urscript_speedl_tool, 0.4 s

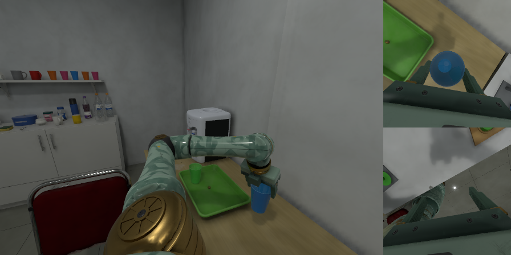R 258 335 -399, 1 100 -1, 8 -1 -100, 102. L 251 373 461, 30 91 28, 69 -1 -72, 73. Base. Head 83 17. Camera 570, 0 29 96, 100 0 0

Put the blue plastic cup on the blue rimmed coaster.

speedl(in_tool([0.000, 0.000, 0.000, 0.00, 0.00, 0.00]), a=5) # right
rq_move(19) # right
speedl(in_tool([-0.068, 0.218, -0.081, -0.12, -0.01, 0.29]), a=5) # left
rq_move(91) # left
set_base([0.000, 0.000, 0.000])
set_head([0.00, 0.00])
